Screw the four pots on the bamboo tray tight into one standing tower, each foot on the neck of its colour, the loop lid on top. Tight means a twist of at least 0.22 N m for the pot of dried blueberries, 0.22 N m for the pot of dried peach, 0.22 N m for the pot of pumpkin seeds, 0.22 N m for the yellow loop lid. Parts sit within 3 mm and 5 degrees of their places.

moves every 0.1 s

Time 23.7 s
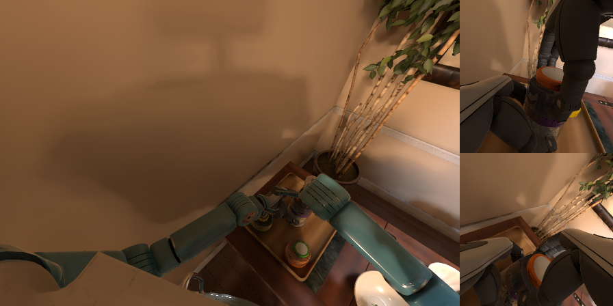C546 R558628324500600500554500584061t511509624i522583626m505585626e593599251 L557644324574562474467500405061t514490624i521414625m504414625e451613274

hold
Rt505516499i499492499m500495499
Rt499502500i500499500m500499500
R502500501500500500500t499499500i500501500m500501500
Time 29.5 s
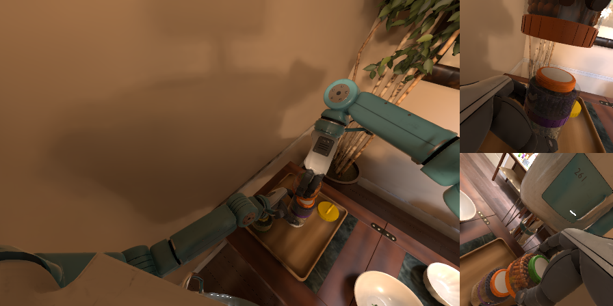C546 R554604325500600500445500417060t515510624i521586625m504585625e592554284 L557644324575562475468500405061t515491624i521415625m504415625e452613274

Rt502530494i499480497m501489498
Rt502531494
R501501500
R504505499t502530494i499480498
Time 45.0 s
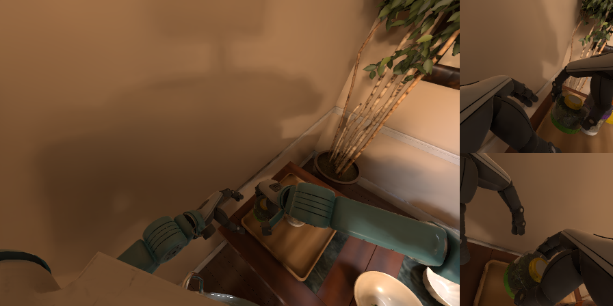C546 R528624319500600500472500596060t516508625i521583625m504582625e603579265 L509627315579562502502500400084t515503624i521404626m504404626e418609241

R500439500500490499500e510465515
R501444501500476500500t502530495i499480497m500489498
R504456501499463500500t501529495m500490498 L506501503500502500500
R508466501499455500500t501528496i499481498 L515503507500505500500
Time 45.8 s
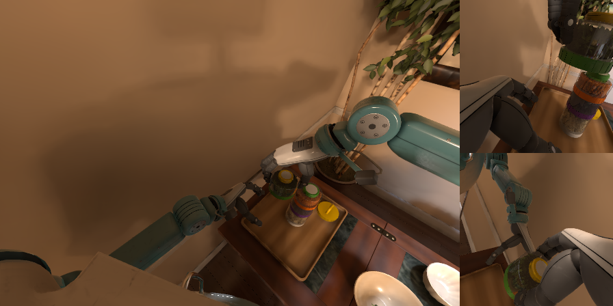C546 R537595321501600500402501521060t515508624i521583625m504582625e612555269 L527630322577562485481500402084t515503624i521404626m504404626e424613261

R525491506500450501500t502527497i500482498 L552510521500516500500
R527494506499448501500m501491498 L553516515500510500500
R528496506499447500500e471488525 L552521507
R527497505500449500500t502528496e469484525 L545524498
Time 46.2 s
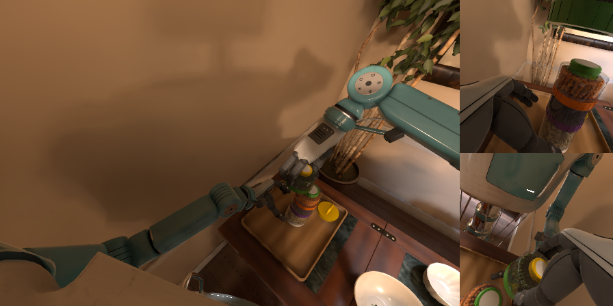C546 R548593323499600500414499449060t515507625i522583625m504582625e603553277 L548637327575562475468500405084t515503624i521404626m504404626e439612278

R525498504500454499500t502532495i499480497m500490498e470486521 L535523493500500500500t500495500i500503500m500503500
R519499503500465499500e477487515 L524518492t500490500i500509500m500509500
R512500502500477499500e485487510 L515512494t500488500i500511500m500512500
R506500502500489499500e492492505 L507506497t500488500i500511500m500512500
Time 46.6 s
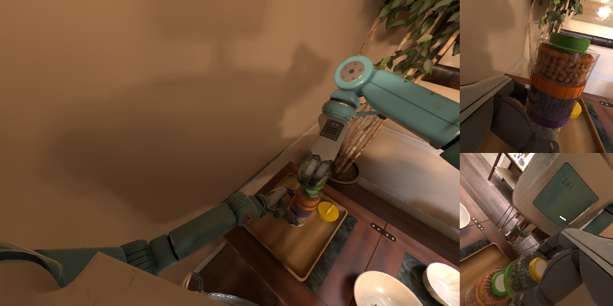C546 R555592325499600500444499417060t515508625i521583625m504582625e594547284 L557644324575562475468500405065t515493624i521413626m504413626e450613276

Re497496502 Lt500498500i501500500m500500499
Lt500490500i500505500m500500499
R501500500500500499500 Lt501477498i500513499m500505499
Rt502530495i499481497 Lt502468495i499520498m500510499
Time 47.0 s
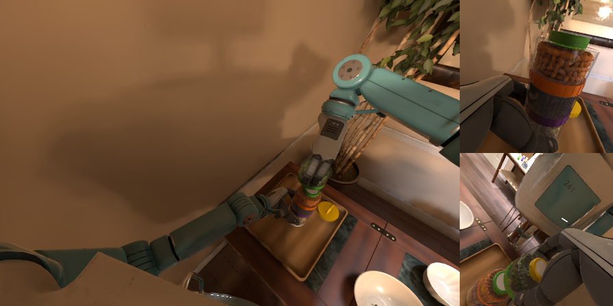C546 R555592325500600500445500416060t515508625i521583625m504582625e593546284 L557644324575562475468500405062t515491624i521414625m504414625e450613276

Lt502470495
Rt502529496 Lt502468494i499523497m500513498
R502504499 Lt502468494
R506509498t502528496i500482498m501491498e506497496
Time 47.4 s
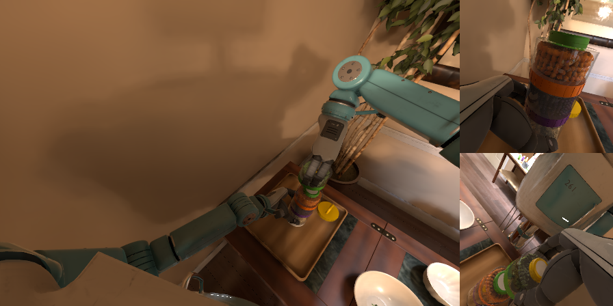C546 R555593324500600500445500416060t515508624i521583625m504582625e594546284 L557644324575562475468500405061t515490625i521414625m504414625e451613276

R509517497e507500496
R508521498t502527497i499483498
R505521498
R503515499m500491498
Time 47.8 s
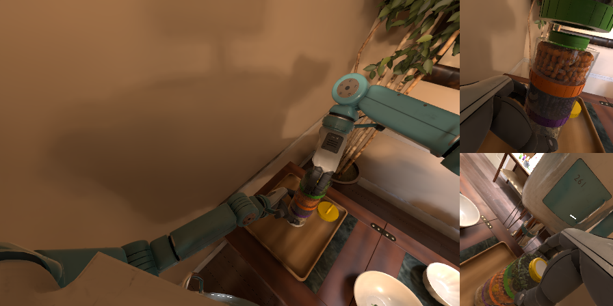C546 R558601324500600500445500416060t516507625i521583625m504582625e596548283 L557644324575562475468500405061t515490625i521414625m504415625e451613276

R501510500 Lt502469495i499521498m501511499
R500507500t502529496i500482498
R499505500501502500500t502532495i500480497m500490498
R500502500501505500500
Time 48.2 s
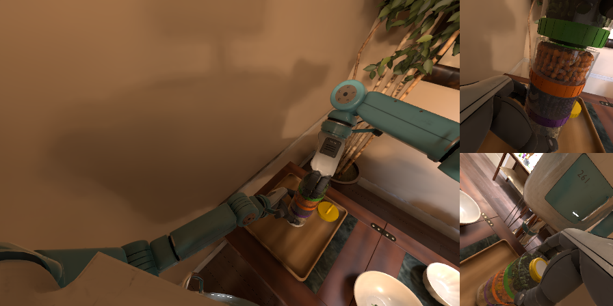C546 R558604324500600500443500418060t515508625i522583625m504582625e596550283 L557644324575562475468500405061t515491625i521414625m504415625e451613276

R500501500500515500500i499480497
R500501501500527500500t502530495i499481497
R500501501500541500500
R500501501500552500500t502529496i499482498m500491498
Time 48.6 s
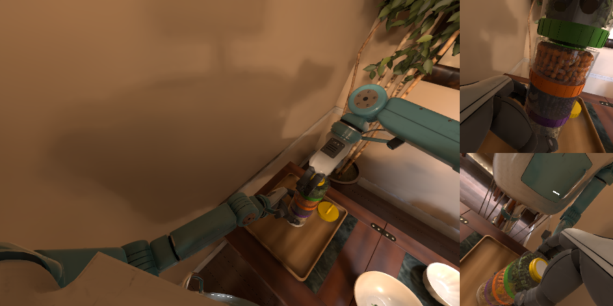C546 R558604324501600500413501450060t515508624i521583625m504582625e604552277 L557644324575562475468500405061t515490625i521414625m504414625e451613276

R501501501500557500500
R501501501500559501500t502527496i499483498e539498461
R500501501500556501500
R500501501500551500500
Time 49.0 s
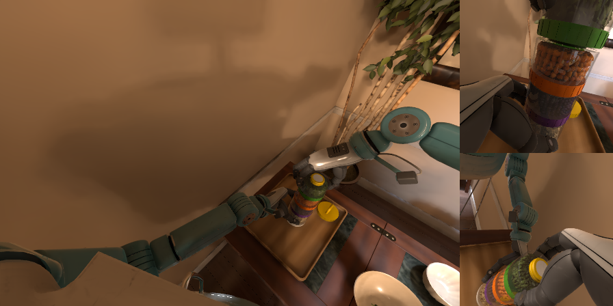C546 R558604324501600500404501528060t515508624i521583625m504582625e619552262 L557644324575562475468500405061t515490625i521414625m504414625e450613276

R500501501501547500500t502526497
R500501501501544501500m501492499
R500501500500542501500e507488491
R500502500499542500500
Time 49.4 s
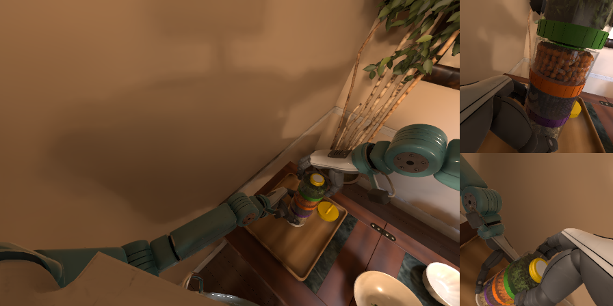C546 R558604324500600500438500579060t515507624i521583625m504582625e624548255 L557644324575562475468500405061t515490625i521414625m504414625e450613276

R500502501500544500500
R501501501500547500500
R501502501500552500500t503527497m500491498
R501502501500556500500e477511530
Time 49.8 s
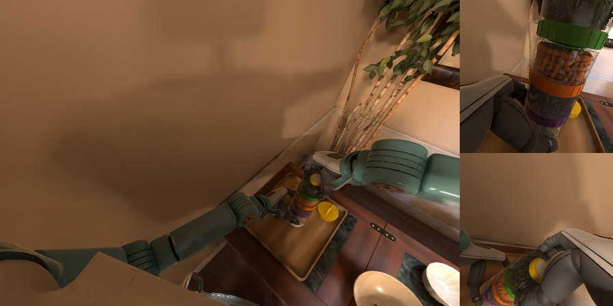C546 R558604324500600500503500600060t515507624i521583625m504582625e621550259 L557644324575562475468500405061t515490625i521414625m504414625e450613276

R501501501500554500500
R501501501500548499500t503528497
R501501501500537499500
R500501500500526499500t504530496i499482498
